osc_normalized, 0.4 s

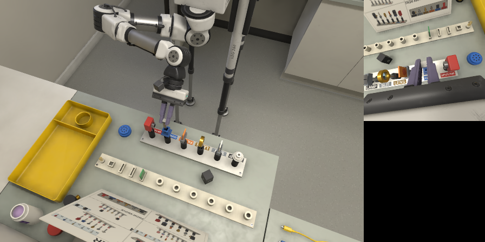R 661 27 178, 67 0 -75, 1 -100 0, 12. Base. Camera 1035 245 903, -47 -19 -86, -36 93 -1

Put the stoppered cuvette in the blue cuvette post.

[-0.002, -0.001, -0.157, 0.000, 0.000, 0.000, 0.83, 0.000, 0.000, 0.000]
